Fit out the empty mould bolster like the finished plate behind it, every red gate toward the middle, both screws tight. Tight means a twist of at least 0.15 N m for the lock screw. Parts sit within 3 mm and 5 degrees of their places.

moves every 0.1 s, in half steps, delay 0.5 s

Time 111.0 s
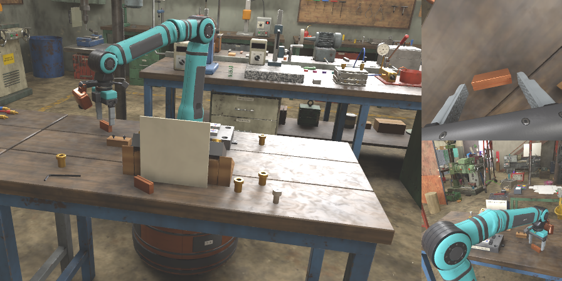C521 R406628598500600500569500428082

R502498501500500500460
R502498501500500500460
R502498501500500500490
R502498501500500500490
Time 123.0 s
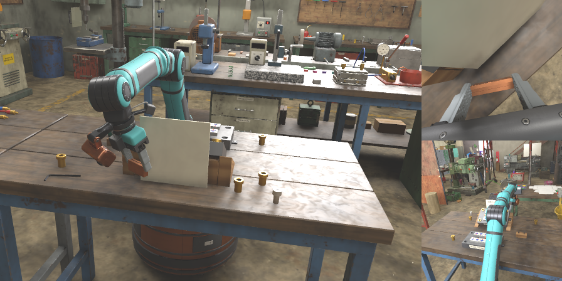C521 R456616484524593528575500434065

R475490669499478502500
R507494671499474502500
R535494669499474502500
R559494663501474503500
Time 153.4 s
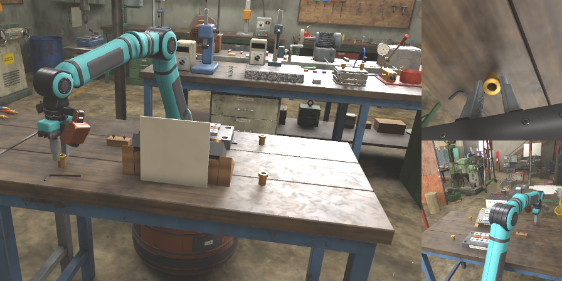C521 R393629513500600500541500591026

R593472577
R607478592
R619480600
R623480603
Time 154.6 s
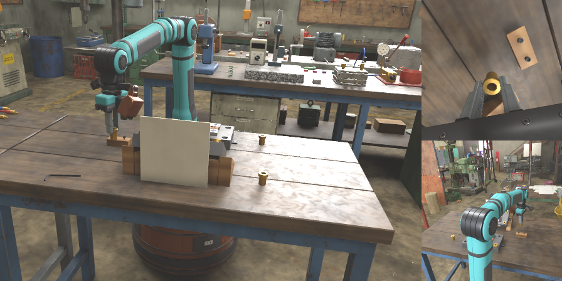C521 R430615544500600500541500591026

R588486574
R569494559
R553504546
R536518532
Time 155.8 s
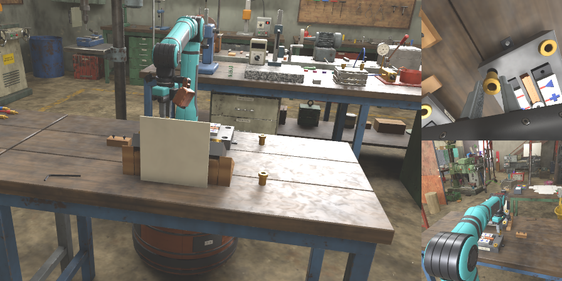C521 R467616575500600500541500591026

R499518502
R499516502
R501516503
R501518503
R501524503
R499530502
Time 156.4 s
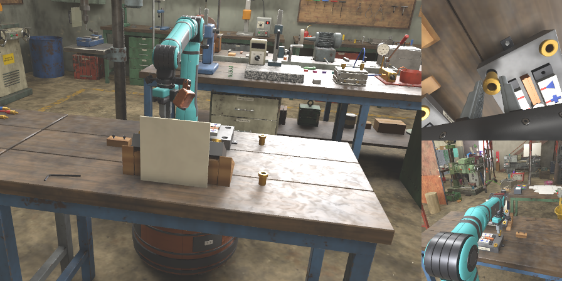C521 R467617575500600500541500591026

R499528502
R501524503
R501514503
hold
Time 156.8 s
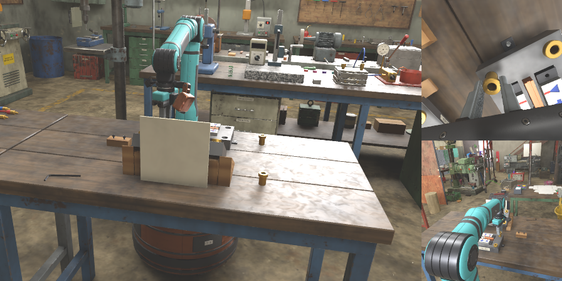C521 R467620575500600500541500591026

hold
hold
R501500503500502500510
hold
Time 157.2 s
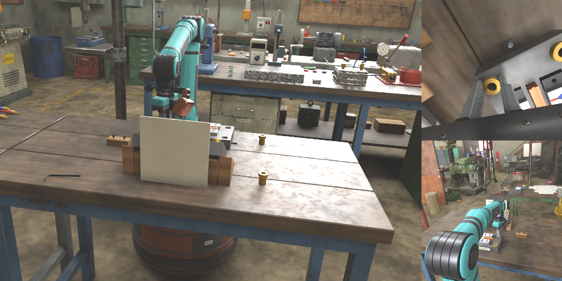C521 R467625575500600500541500591026

hold
hold
R502486501
R503460499
R512440489
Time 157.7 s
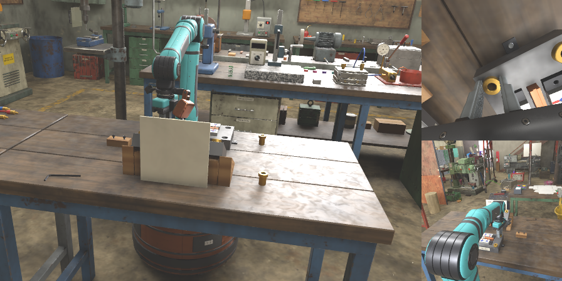C521 R467626575500600500542500591030

R528434473
R551446453500500500509
R572464433
R590478414
R604484399
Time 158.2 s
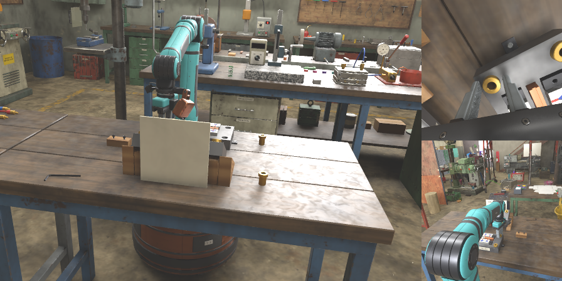C521 R467624575500600500542500591036

R616486390
R621486386
R623486386
R622486384
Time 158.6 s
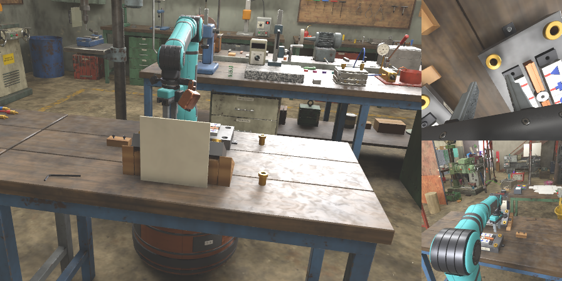C521 R474615569500600500542500591045

R622486384
R622486384
R622486384
R622486384
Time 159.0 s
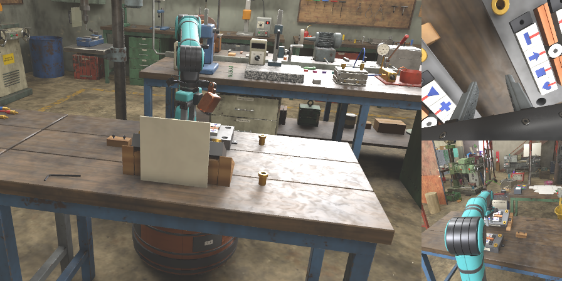C521 R491613552500600500542500591045

R620486383
R619486385
R616492390
R608506397
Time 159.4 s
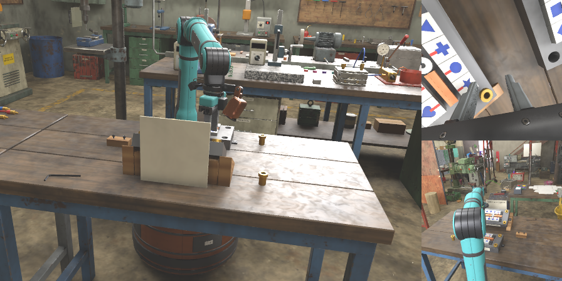C521 R511611533499600501542500591045

R589528415
R563556439
R535566466
R517558485
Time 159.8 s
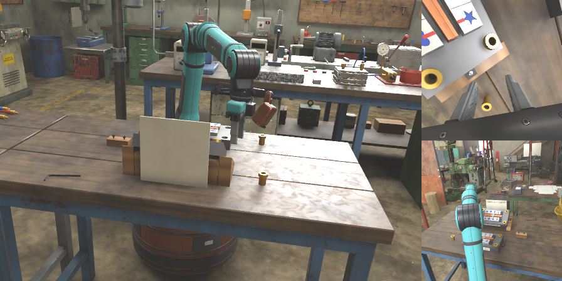C521 R530609514500600500542500591045

R505538496
hold
R499508502
hold
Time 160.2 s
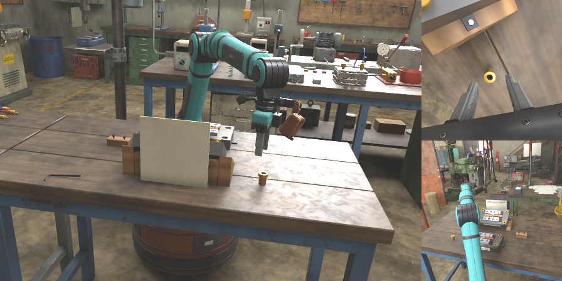C521 R546613499500600501542500591045

hold
hold
hold
hold
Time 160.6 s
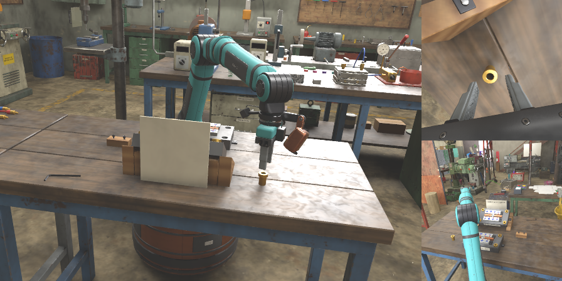C521 R548621497500600500542500591045

R498496503
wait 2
R496508502
R494522501
R496532499
R496534499
R497528501
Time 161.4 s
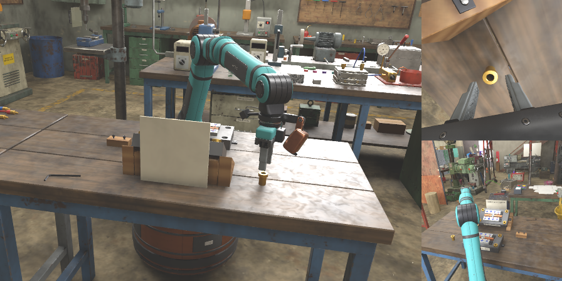C521 R548621497500600500542500591045

R498520503
R499510502
hold
R499500502
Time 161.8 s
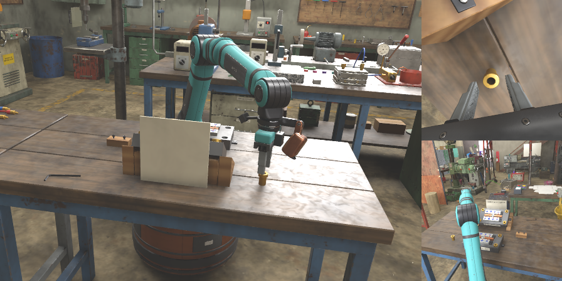C521 R548625496500600500542500591045

R499498502498498499460
R498496503498498499460
R498496503500500500460
R499496504500500500500
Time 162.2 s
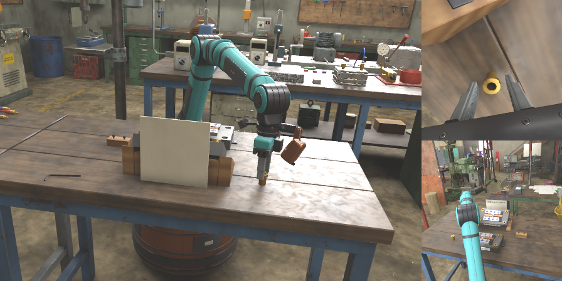C521 R547629496500600500542500591045

hold
R501498503500500500463
hold
hold
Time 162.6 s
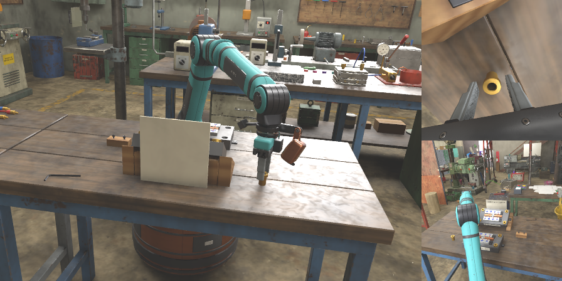C521 R547629496500600500542500591045

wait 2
R497470508
R494446515
R485434536
R476440564
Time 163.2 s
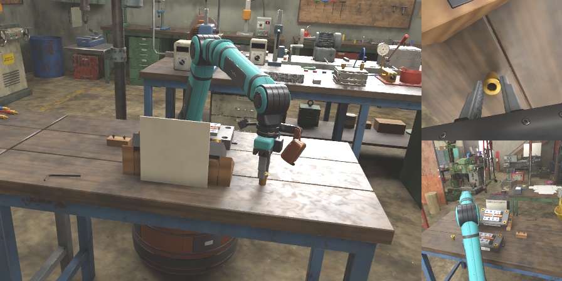C521 R548629496500600500542500591028

R465454595
R457466621
R448472641
R444474653
R441474658
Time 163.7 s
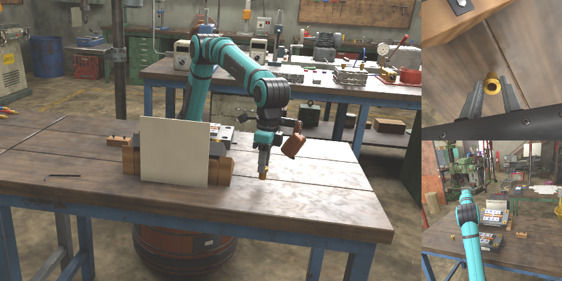C521 R547623498500600500542500591028

R443474659
R443476655
R447478650
R451480633
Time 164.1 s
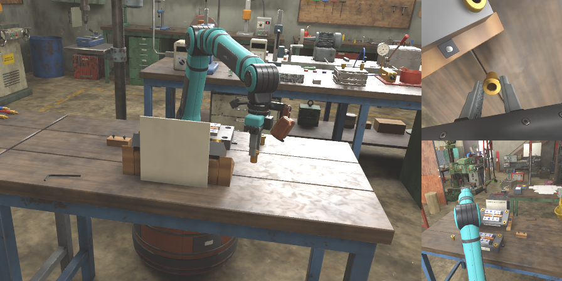C521 R541617515500600500542500591028

R459482615
R468490590
R475500570
R482516548
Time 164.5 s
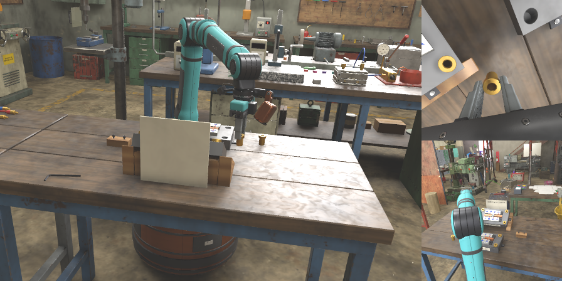C521 R532614540500600499542500591028

R489526531
R495524518
hold
hold
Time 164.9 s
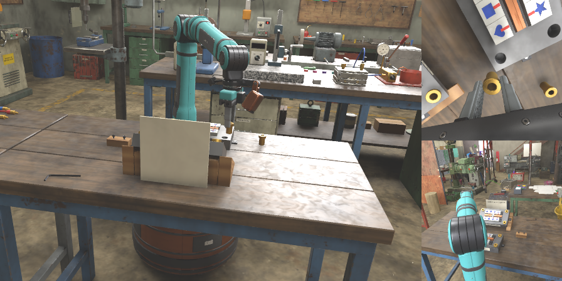C521 R525611558500600499542500591028

hold
R499496502
hold
R499502502
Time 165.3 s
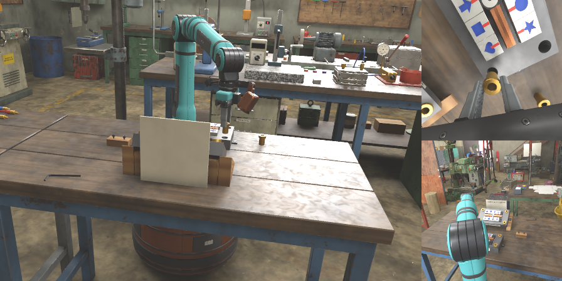C521 R522615566500600500542500591028

R499512502
R499518502
R499516502
R499514502
R499514502
R499520502
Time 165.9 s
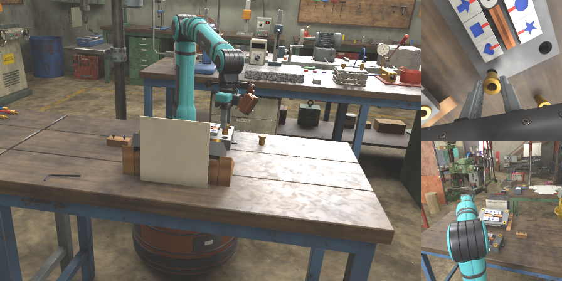C521 R522616566500600500542500591028

R499528502
R499530502
R499526502
R499518502
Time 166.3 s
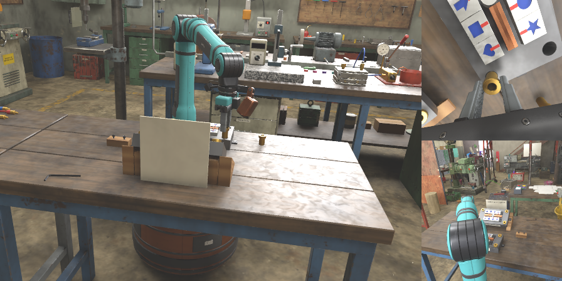C521 R522619566500600500542500591028

hold
hold
hold
hold
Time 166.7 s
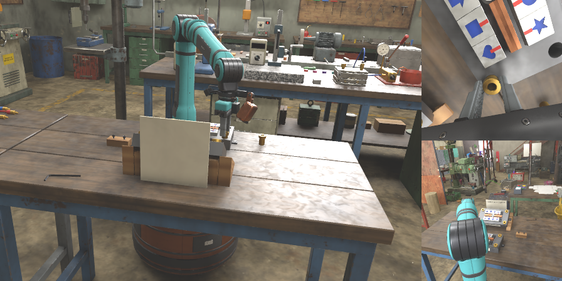C521 R522624566500600500542500591028

R501498503500500500510
R501498503500500500508
hold
hold
R498484503
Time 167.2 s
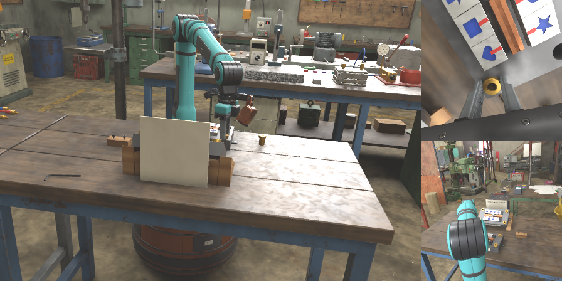C521 R522626566500600500542500591028

R501462503
R512444508
R530438513
R553450519500500500509
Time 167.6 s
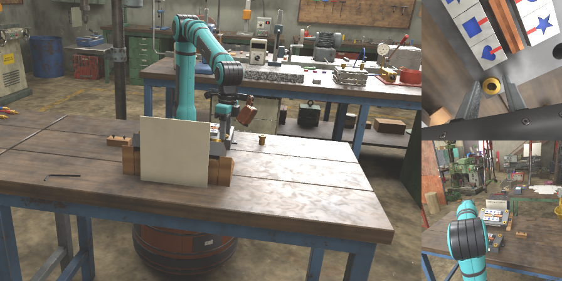C521 R522626566500600500542500591036

R574468526
R598486533
R616494540
R622498541
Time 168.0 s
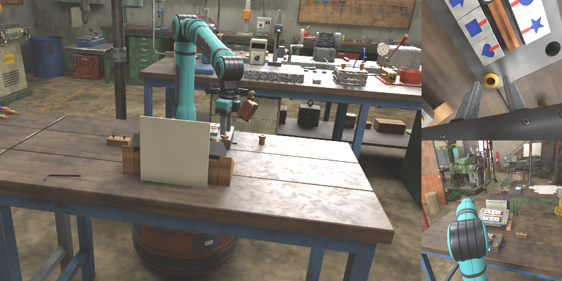C521 R523620566500600500542500591036

R613500540
R595504535
R575508529
R554518520
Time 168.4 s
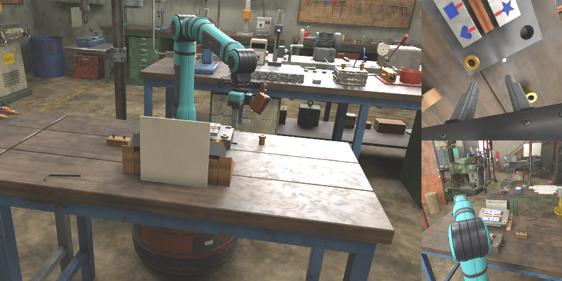C521 R535615570500600500542500591045

R534528514
R519530508
hold
R502508504498500499500
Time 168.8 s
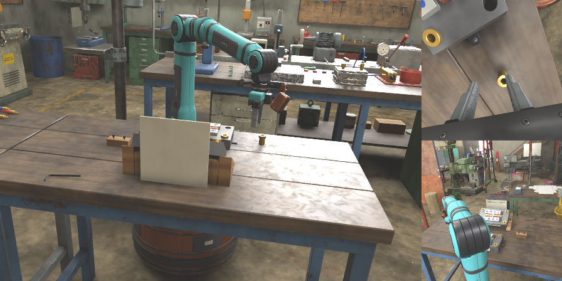C521 R553616576499600500542500591045

hold
hold
hold
R497510501
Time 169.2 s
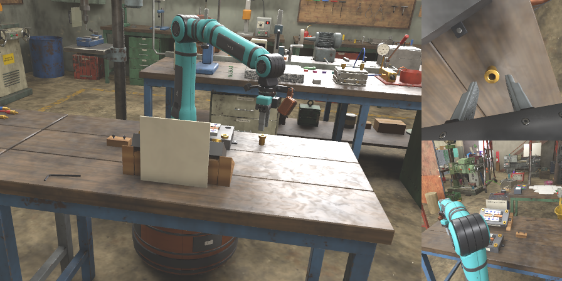C521 R559620578500600500542500591045

R497522501
R497534501
R497534501
R498530503
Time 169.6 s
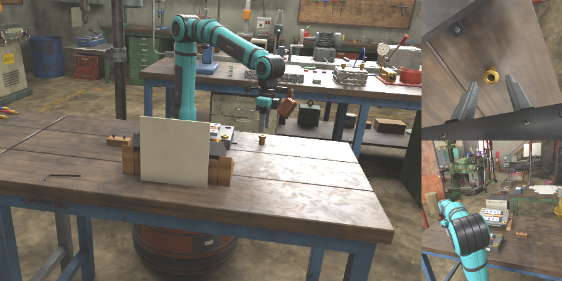C521 R559621578500600500542500591045

R498522503
hold
hold
hold
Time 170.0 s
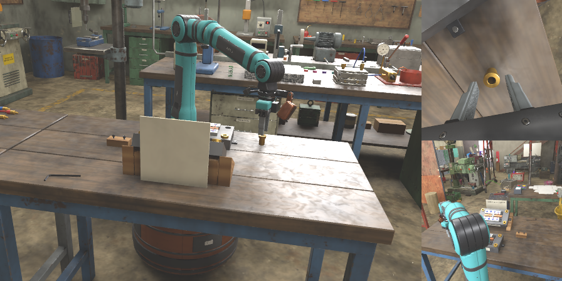C521 R559625578500600500542500591045

R499498502500500500460
R499498502500500500460
R499498502500500500460
R499498502500500500473
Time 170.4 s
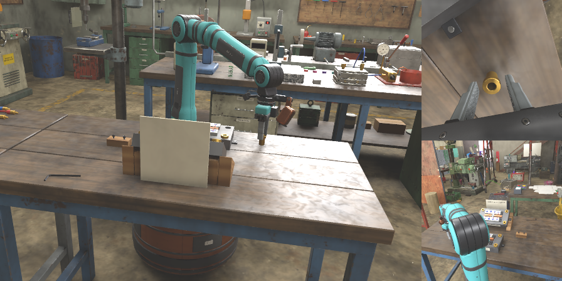C521 R559629578500600500542500591045

hold
hold
hold
R494468506
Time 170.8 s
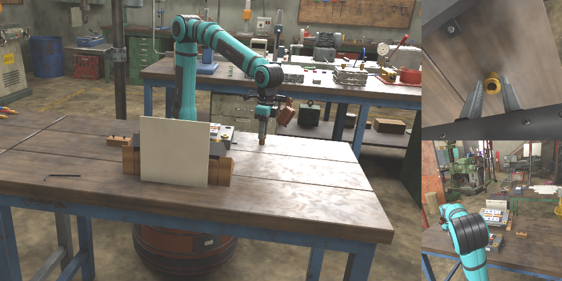C521 R559629578500600500542500591027

R483442510
R461426522
R433430534
R404444549
R385452560
R385460560
R396468553
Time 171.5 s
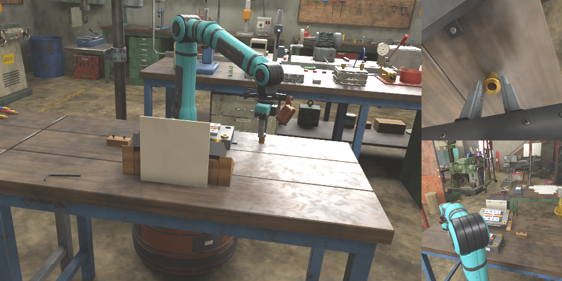C521 R558626578500600500542500591027

R418480543
R434492533
R455510523
R473522515
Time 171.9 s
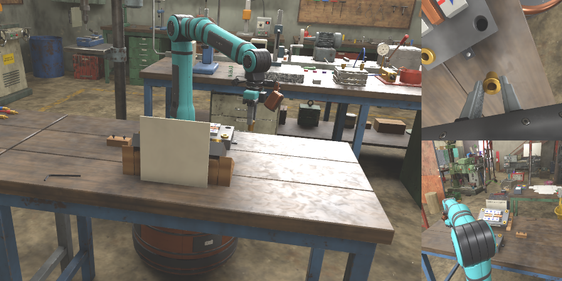C521 R545616584501600500542500591027

R486522510
hold
R498502503
hold
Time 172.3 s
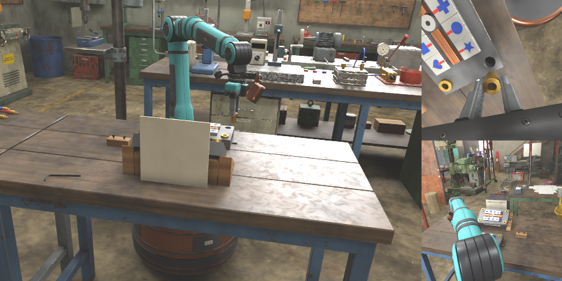C521 R530612592501600500542500591027

hold
hold
hold
R502498501
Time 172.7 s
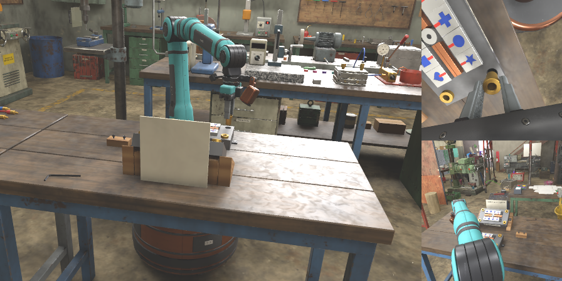C521 R527615593500600500542500591027

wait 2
R501508503
R501518503
R501522503
R499518502
R499514502
R499516502
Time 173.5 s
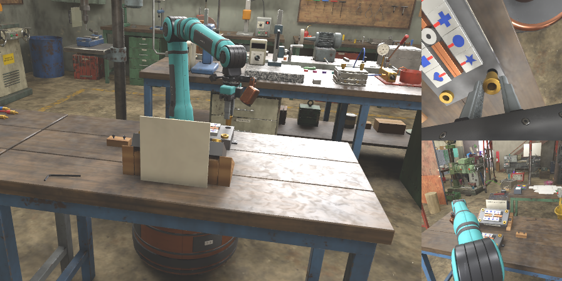C521 R527616593500600500542500591027

R501524503
R501530503
R501530503
R501524503
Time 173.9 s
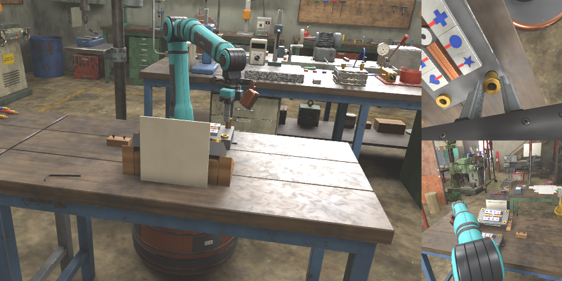C521 R527619593500600500542500591027

hold
hold
R499500502
hold
